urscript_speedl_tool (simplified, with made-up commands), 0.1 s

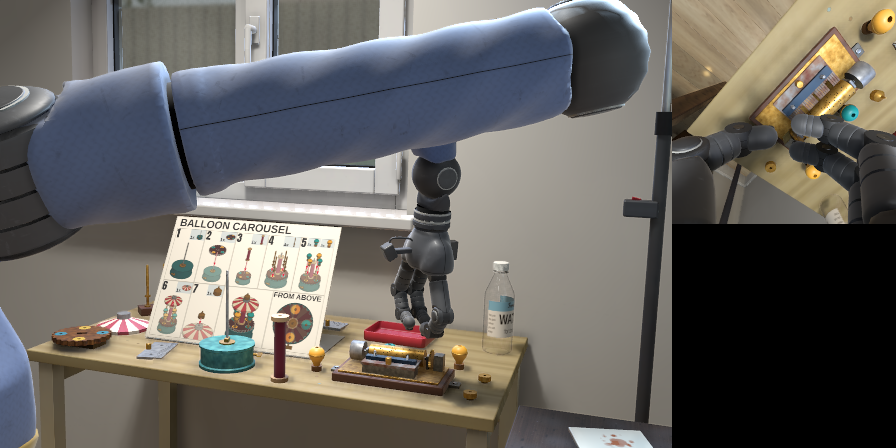R 149 346 1241, -4 99 11, -35 -12 93, 12, tips 0 -18 159, 15 16 160, -15 17 160. Camera 446, 0 14 99, 100 -2 0

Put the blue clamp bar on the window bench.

speedl(in_tool([0.031, 0.018, 0.008, -0.03, -0.08, 0.68]), a=5)
rq_move(234)
set_thumb([0.000, 0.000, 0.000])
set_index([0.000, 0.000, 0.000])
set_middle([0.000, 0.000, 0.000])
